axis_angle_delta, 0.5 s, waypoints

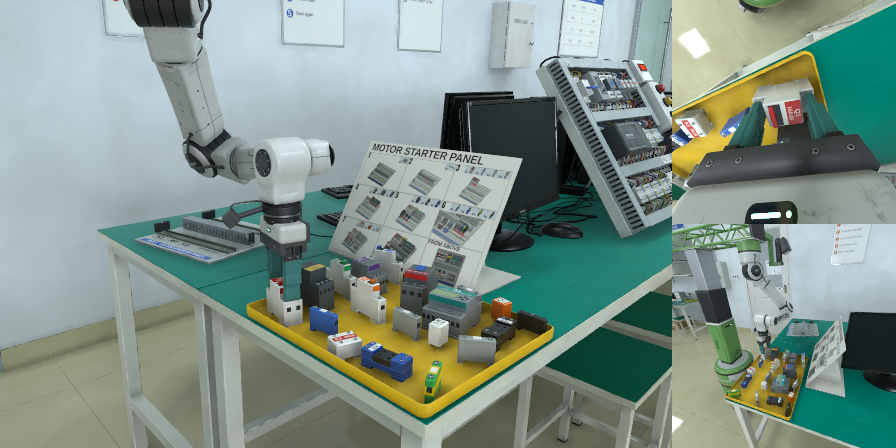R 442 -154 63, 0 0 -100, 21 98 0, 57. Base. Camera -68 -880 418, 63 73 -26, 75 -66 0

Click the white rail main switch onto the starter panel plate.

position: 0.0 0.0 0.0; gripper: 3.4
base: 0.0 0.0 0.0
